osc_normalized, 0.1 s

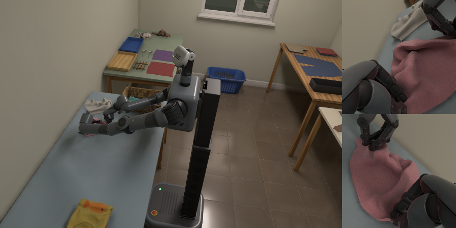R 584 -184 819, -1 -1 -100, 100 8 -1, 0, tips 15 44 122, 24 49 124, 6 49 124, -13 48 121. L 689 -29 823, 2 -3 -100, -58 81 -4, 0, tips 15 -39 124, 24 -55 126, 6 -55 125, -13 -47 121. Base. Camera -18 1423 2098, 7 -82 -57, -98 -15 9

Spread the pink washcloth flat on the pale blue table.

[-0.004, 0.004, 0.025, 0.000, 0.000, 0.000, 1.00, 0.000, 0.000, 0.000, 0.000, 0.000, 0.000, 0.000, 0.000, 0.000, 0.000, 0.000, 0.000, 0.001, 0.000, 0.025, 0.000, 0.000, 0.000, 1.00, 0.000, 0.000, 0.000, 0.000, 0.000, 0.000, 0.000, 0.000, 0.000, 0.000, 0.000, 0.000, 0.000, 0.000, 0.000]
